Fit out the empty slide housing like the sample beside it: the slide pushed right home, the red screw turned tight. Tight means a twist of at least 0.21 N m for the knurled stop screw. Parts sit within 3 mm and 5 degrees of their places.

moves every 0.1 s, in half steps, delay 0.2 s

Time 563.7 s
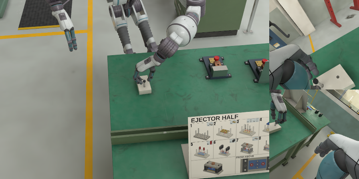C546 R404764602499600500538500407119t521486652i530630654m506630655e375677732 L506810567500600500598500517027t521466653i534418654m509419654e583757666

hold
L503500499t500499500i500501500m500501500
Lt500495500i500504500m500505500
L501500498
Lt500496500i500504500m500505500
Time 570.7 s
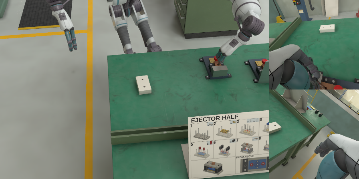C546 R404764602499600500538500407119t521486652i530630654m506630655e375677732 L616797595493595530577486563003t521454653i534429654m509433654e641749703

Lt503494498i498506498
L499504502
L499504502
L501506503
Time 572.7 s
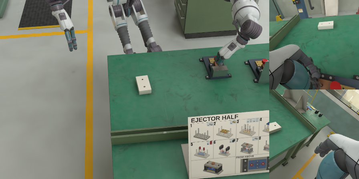C546 R404764602499600500538500407119t521486652i530630654m506630655e375677732 L616805598493595529577487563003t522454653i534429655m509433654e644753706

hold
hold
hold
Lt501493498i498506498
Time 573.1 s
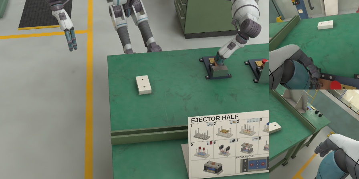C546 R404764602499600500538500407119t521486652i530630654m506630655e375677732 L616805598494596527577487562003t522454653i535429655m509433654e645753707

Lt500498500i499502500m500501500
L502502496t500501500i500499500m500499500
L502500496499500497500
L499498497i500499500m500498500
L499494497i500501500m500501500
L502490496t500500499i500500499m500498500
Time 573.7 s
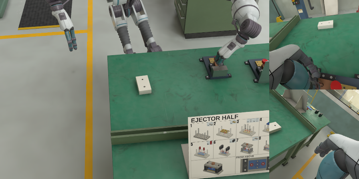C546 R404764602499600500538500407119t521486652i530630654m506630655e375677732 L616805597495596527577487562006t522456654i535427655m509433655e645752707

L500484496i500500499
L500470496497500501500t500504500i500496499m500494500
L500458496496500500500t500508500i499492500m500490500
L499442506486500498500t500510500i499490500m500488500e517468530
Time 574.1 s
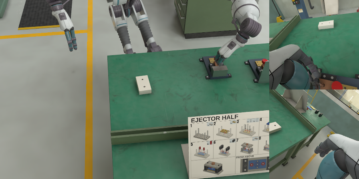C546 R404764602499600500538500407119t521486652i530630654m506630655e375677732 L616803597495596526577487562007t522456653i535427655m509431654e644752707

L497436521478500496500t500511500i499490500m500488500
L498438532474500495500t500511500i500490500m500489500
L497448536474500495500t500511500i500490500m500489500
L497462530478500496500t500511500i500489500m500489500
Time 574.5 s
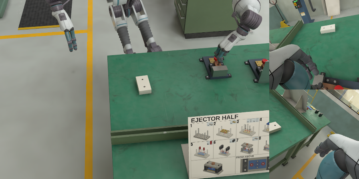C546 R404765602499600500538500407119t521486652i530630654m506630655e375677732 L616792597497598517577491563029t521466653i534417654m509418654e648746712

L498472519485500500500t500511500i500489500m500489500
L498486508493500501500t500512500i500489500m500489500
Lt500507500i500493500
Lt500504500i500497500
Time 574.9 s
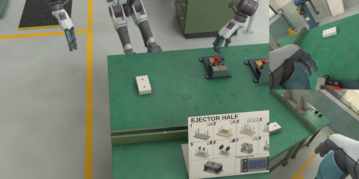C546 R404764602499600500538500407119t521486652i530630654m506630655e375677732 L616783603500600501577499564056t521480653i534403654m509404654e655744725

hold
hold
hold
hold
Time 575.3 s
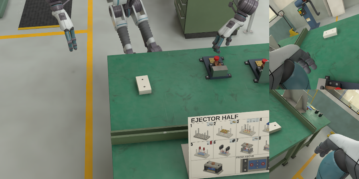C546 R404764602499600500538500407119t521486652i530630654m506630655e375677732 L615782603500600500577500564070t521487653i534397654m509397654e655744726

hold
hold
hold
hold
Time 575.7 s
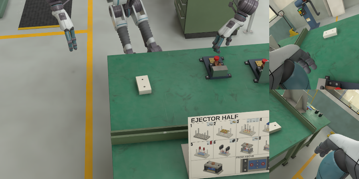C546 R404764602499600500538500407119t521486652i530630654m506630655e375677732 L615782603500600500577500564070t521487653i534397654m509397654e655744725

hold
hold
hold
hold
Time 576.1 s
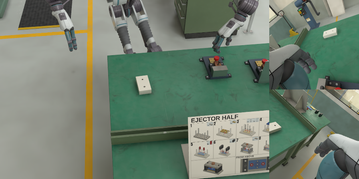C546 R404764602499600500538500407119t521486652i530630654m506630655e375677732 L615782603500600500577500564070t521487653i534397654m509397654e655744725

done
